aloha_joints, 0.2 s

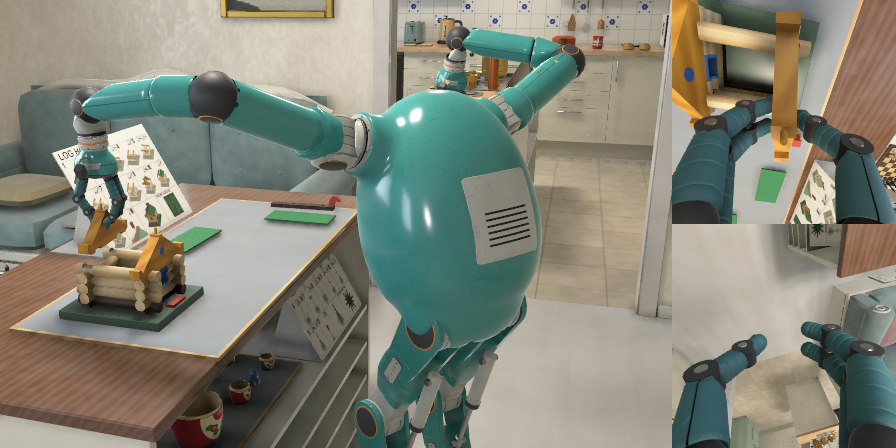R joints 69 113 -27 122 104 -89 9, 402 -394 286, 28 -11 -95, 83 52 19, 34, tips 0 -26 145, 12 25 147, -12 25 147. L joints 83 127 -82 83 -64 81 20, 277 682 198, 0 0 -100, 70 71 0, 17, tips 0 17 146, 12 -17 147, -12 -17 147. Torso joints 435. Base. Camera -1279 1148 669, 79 -54 -30, -57 -83 -1
[1.441, 2.224, -1.438, 1.457, -1.111, 1.418, 0.347, 0.14, 0.000, 0.017, 0.146, 0.012, -0.017, 0.147, -0.012, -0.017, 0.147, 1.204, 1.964, -0.465, 2.136, 1.818, -1.562, 0.149, 0.27, 0.000, -0.026, 0.145, 0.012, 0.025, 0.147, -0.012, 0.025, 0.147, 0.435, 0.000, 0.000, 0.000]

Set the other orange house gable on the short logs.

[1.442, 2.242, -1.472, 1.449, -1.099, 1.400, 0.221, 0.02, 0.000, 0.006, 0.142, 0.012, -0.009, 0.144, -0.012, -0.007, 0.144, 1.204, 1.964, -0.465, 2.136, 1.818, -1.562, 0.149, 0.27, 0.000, -0.026, 0.146, 0.012, 0.025, 0.147, -0.012, 0.025, 0.147, 0.435, 0.000, 0.000, 0.000]
